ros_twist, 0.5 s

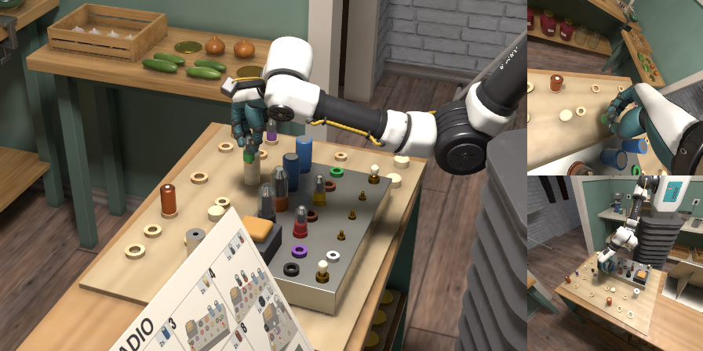R 483 -405 147, 1 0 -100, 48 -87 1, 13, tips 15 31 124, 25 59 126, 7 58 125, -10 41 57, -21 40 52. Base. Camera 483 873 882, -2 -85 -53, -100 2 0

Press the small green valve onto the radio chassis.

twist: {linear: {x: -0.209, y: -0.025, z: 0.081}, angular: {x: 0.00, y: 0.01, z: -0.32}}
gripper: {position: 0.000}
thumb: {thumb_x: 0.000, thumb_y: 0.002, thumb_z: -0.001}
index: {index_x: -0.001, index_y: -0.002, index_z: -0.001}
middle: {middle_x: -0.001, middle_y: -0.002, middle_z: -0.002}
ring: {ring_x: 0.001, ring_y: 0.003, ring_z: -0.001}
little: {little_x: -0.001, little_y: 0.002, little_z: -0.002}
cmd_vel: {linear: {x: 0.000, y: 0.000}, angular: {z: 0.000}}
